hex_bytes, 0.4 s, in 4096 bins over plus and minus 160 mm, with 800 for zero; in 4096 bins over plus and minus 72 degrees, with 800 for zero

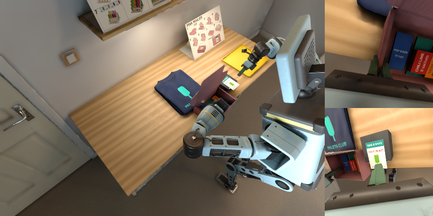R 536 932 876, -33 94 -10, 67 31 68, 0. L 290 1043 589, -16 97 18, 74 0 67, 9. Base. Camera 1090, 0 84 54, 100 0 0

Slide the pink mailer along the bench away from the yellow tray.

800800800800800800FF6800800800800800800FFA800822800
